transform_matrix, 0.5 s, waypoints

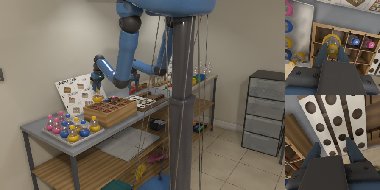R 505 -292 151, 0 0 -100, -17 -98 0, 68. L 553 74 240, 25 1 -97, 0 -100 -1, 29. Base. Camera -754 1197 740, 58 -75 -32, -79 -61 -3
right matrix: 0.985 -0.174 0.001 0.505 -0.174 -0.985 -0.002 -0.292 0.002 0.002 -1.000 0.151; gripper: 0.068
left matrix: 0.968 0.001 0.250 0.553 -0.002 -1.000 0.009 0.074 0.250 -0.010 -0.968 0.240; gripper: 0.029
base: 0.000 0.000 0.000

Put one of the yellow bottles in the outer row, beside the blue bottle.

right matrix: 0.985 -0.174 0.001 0.505 -0.174 -0.985 -0.002 -0.292 0.002 0.001 -1.000 0.151
left matrix: 0.968 -0.001 0.253 0.566 -0.002 -1.000 0.004 0.039 0.253 -0.004 -0.968 0.236; gripper: 0.027
